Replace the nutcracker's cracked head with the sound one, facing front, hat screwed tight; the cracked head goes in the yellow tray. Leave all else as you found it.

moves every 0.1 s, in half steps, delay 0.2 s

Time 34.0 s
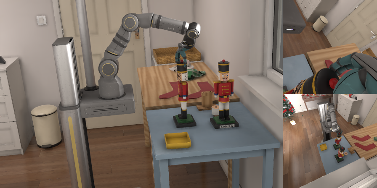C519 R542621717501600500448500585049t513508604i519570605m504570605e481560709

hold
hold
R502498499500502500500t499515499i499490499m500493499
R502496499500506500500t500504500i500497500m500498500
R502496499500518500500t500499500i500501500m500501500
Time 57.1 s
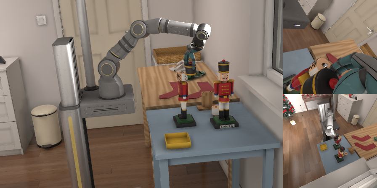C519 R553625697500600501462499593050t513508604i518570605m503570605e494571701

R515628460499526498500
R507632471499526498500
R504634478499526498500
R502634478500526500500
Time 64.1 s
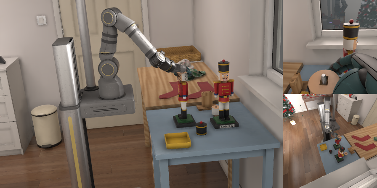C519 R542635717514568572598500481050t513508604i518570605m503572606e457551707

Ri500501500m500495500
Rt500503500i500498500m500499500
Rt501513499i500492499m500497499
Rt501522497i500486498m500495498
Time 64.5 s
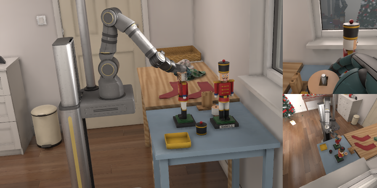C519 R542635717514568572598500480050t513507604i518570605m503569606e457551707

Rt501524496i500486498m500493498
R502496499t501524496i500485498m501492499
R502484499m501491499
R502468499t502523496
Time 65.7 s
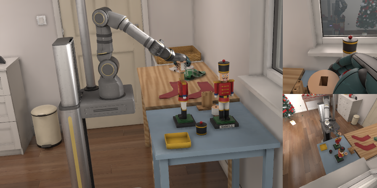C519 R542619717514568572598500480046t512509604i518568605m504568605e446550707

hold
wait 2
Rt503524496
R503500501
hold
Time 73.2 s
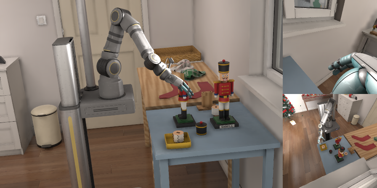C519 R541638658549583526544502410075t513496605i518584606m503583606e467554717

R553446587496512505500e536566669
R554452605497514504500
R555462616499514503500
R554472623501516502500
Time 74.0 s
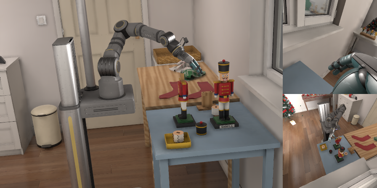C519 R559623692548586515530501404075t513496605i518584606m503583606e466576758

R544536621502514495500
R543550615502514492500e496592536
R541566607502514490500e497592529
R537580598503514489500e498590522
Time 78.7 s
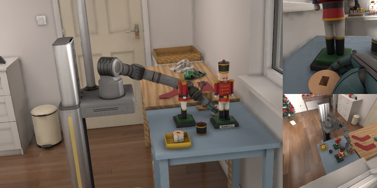C519 R590695735576565499498500400054t513505605i518573606m504571606e480639761

Rt500503500i500496500m500494500
Rt500499500i500496500m500500499
Ri500495500
Ri500495500
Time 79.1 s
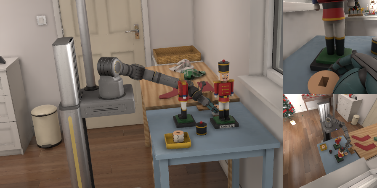C519 R590695735576565499498500400049t513506605i518568606m504567606e480639761

Rt500504500i500498500m500498500
Rt500514499i499494498m500495499
Rt501522498i499489498m500492499
Rt501523497i499487497
R499488498t501523496i500485497m500491498
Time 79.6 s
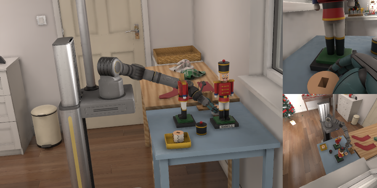C519 R590695735576565499498500400047t513506605i518565605m504566605e480639761

R499468498t501523497
R503438501500494500500
R508412502500486500500
R514392509500480500500
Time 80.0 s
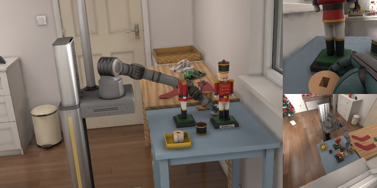C519 R590693735576565499498500400045t513507604i518565605m503566605e480638762

R517380511500474500500
R521372514500472500500
R523368513500470500500
R521366514500468500500
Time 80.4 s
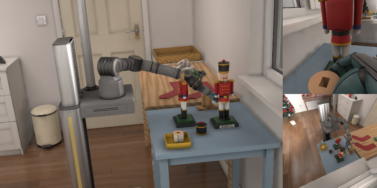C519 R592677736575566507509500400045t513507605i518565605m503566605e478625766

R519366510500466500500
R515366508499466498500
R513366502500466500500
R506366499500464500500
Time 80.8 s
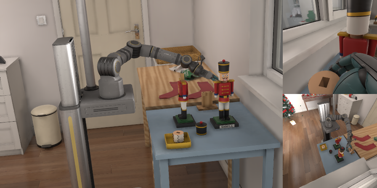C519 R595653740572566521528500404045t513507605i518565605m503566605e478603766

R501364493502464499500
R492366486502462499500
R482366478502462499500
R468372470500460500500
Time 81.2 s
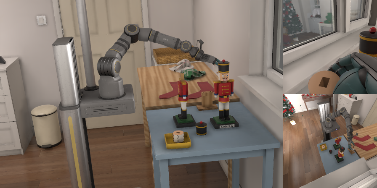C519 R596627740565566537550500413045t513507605i518565605m503566605e476573750

R453380459500458500500
R437396450500458500500
R420412443502456499500
R403436441500456500500
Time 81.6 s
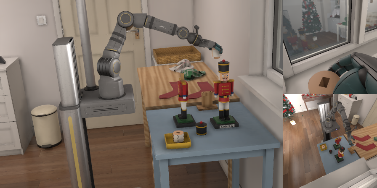C519 R591609736556566550567500425045t513507605i518565605m503566605e471559732

R391460440500454500500
R387488445501454502500
R387514449503452501500
R392536455503452501500
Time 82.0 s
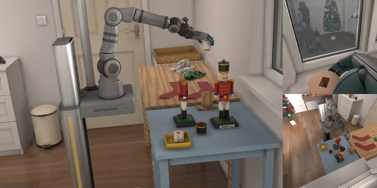C519 R573596725539566564585500448045t513507605i518565605m503566605e453550709

R398554462503452501500
R410564471501454502500
R423570480501458502500
R443566487501464502500
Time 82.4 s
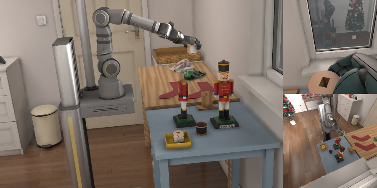C519 R555601719523566572596499471045t513507605i518565605m503566605e445550705

R464560492501472502500
R480544497501480502500
hold
R497510499
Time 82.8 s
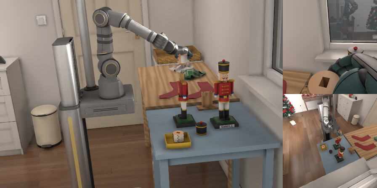C519 R543612716506566575600499493045t513507605i518565605m503566605e448550705

hold
hold
hold
hold
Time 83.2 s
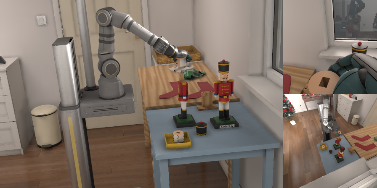C519 R542615716502565576600500497045t513507605i518565605m503566605e451550705

hold
R503500501
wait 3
R502502499
R503504501498498501500
R505508502495496503500
R506510503495496503500
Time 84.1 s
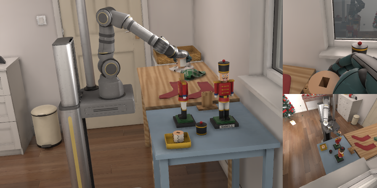C519 R542615717502565576600500497045t513507605i518565605m503566605e451550706

R505512502
R503512501
R502514499
R501514497
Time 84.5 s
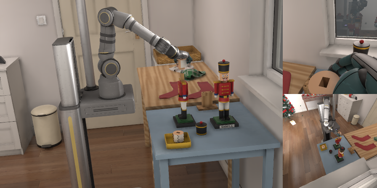C519 R543617717500567574600501499045t513507605i518565605m503566605e453550706

R502512499
R502512499
R500512500
R500514500
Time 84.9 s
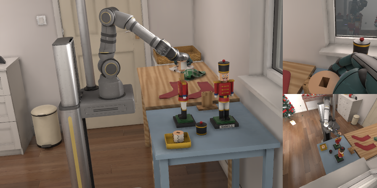C519 R543620717500567574600501499045t513507605i518565605m503566605e455551707

R502514499
R502514499
R502512499
R501512497
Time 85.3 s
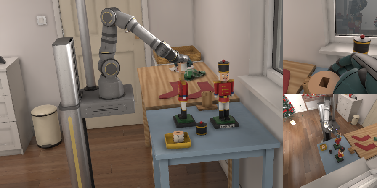C519 R543622717500567574600501499045t513507605i518565605m503566605e456551707

R501512497
R502514499
R500514500
R500514500
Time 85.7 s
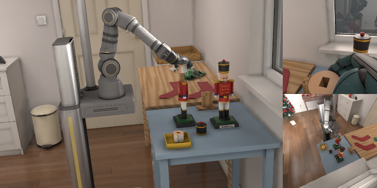C519 R543624717500567574600501499045t513507605i518565605m503566605e458551708

R500512500
R500512500t503523497m501490498
R500512500
R500514500e515504510
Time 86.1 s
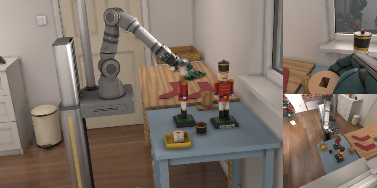C519 R543627717500567574600501499045t513507605i518565605m503566605e460552708

R500514500
R500514500
R499512498
R499514498
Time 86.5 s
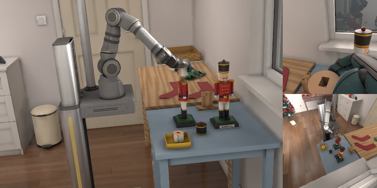C519 R543629717500567574600501499045t514507605i518565605m504566605e462552710

R500514500
R500514500
R500512500
R502512499
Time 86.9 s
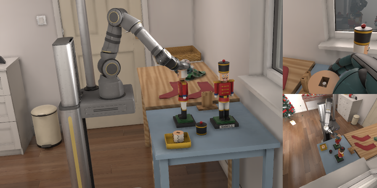C519 R543632717500567574600501499045t514507605i518565605m504566605e464553710

R499512498
R499514498
R499514498
R500512500
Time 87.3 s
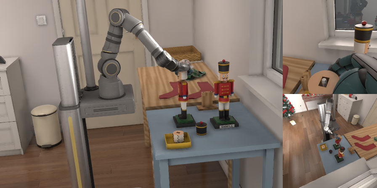C519 R543634717500567574600501499045t514507605i518565605m504566605e466553711

hold
hold
hold
Rt501513499i499492499m500495499
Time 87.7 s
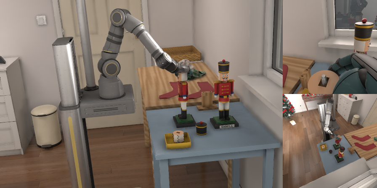C519 R543636717500567574600501499047t514506605i518565605m504566605e468554711

R501500497t500501500i500499500m500499500
R501498497t500499500i500501500m500501500
R501496497t500499500i500501500m500501500
R500494496t500498500i500502500m500502500
R500488496t500498500i500502500m500503500
R502478490t500493500i500511500m500511500
R502468483498498501500t499489500i499516500m499515500
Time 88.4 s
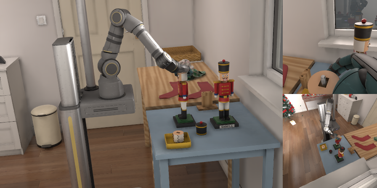C519 R543635716500567574600501499051t514504605i519568605m504568605e467554711

R505468468491494500500t499492500i499513500
R510478454484488500500t499497500
R516500444474480498500
R521522437468476499500
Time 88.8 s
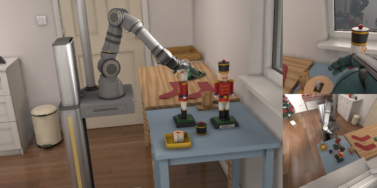C519 R543630712497571571600501502075t513495605i518583605m504583605e465553710

R523538433464472496500
R524548435465472494500
R523556438466470491500
R524564439466472491500
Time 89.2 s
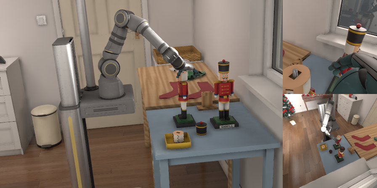C519 R547635700489583554598501518075t513495605i518583605m503583605e476557711

R526572443465472489500
R527578449466472487500e562548497
R530588459467470486500
R531596470467470486500
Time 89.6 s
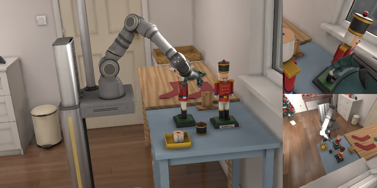C519 R550646690487592536594501533075t513495605i518583605m503583605e485563710

R533606478469470485500
R534612482470470482500
R530610480474470482500
R524602476478474484500
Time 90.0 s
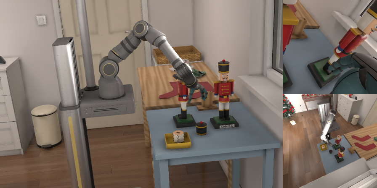C519 R556664684490598516587501550075t513495605i518583605m503583605e495572709

R516584478484480486500e534556484
R508566485488484490500
R503540494
R501518497496496497500
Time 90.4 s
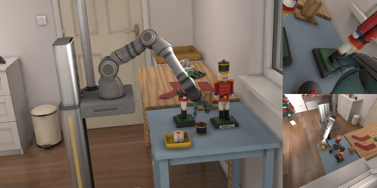C519 R560681680498600502578500562075t513495605i518583605m503583605e503583705

hold
hold
hold
hold
